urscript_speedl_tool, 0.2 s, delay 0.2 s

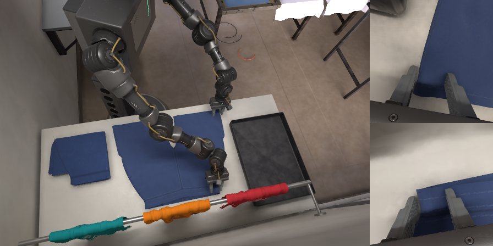R 248 1272 188, 8 82 -57, -98 -4 -20, 42. L 280 1274 629, 1 96 -26, -98 -4 -20, 41. Base. Camera 2089, 6 91 40, 100 -7 0

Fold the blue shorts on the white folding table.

speedl(in_tool([0.002, 0.013, -0.001, 0.02, 0.01, 0.01]), a=5) # right
rq_move(190) # right
speedl(in_tool([-0.001, 0.011, -0.001, 0.00, 0.02, 0.01]), a=5) # left
rq_move(190) # left
set_base([0.000, 0.000, 0.00])
